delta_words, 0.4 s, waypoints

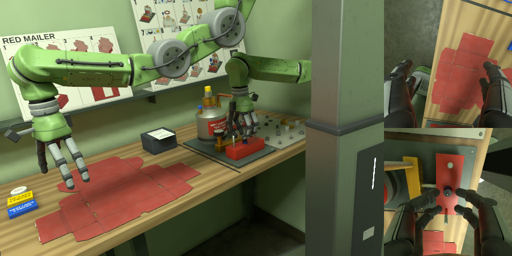R 147 377 1004, 0 100 0, 64 0 -76, 28, tips 19 -22 147, 18 22 147, -18 20 146, -18 -20 146. L -345 279 619, 0 100 0, -74 0 68, 126, tips 18 74 147, 18 -74 147, -18 -74 147, -18 74 147. Base. Camera 458, -4 31 95, 99 12 0

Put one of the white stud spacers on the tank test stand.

R right 97 up 19 away 77 cw 8 close 1t500500499i500500500m500501501r500499501 L right 1 up 1
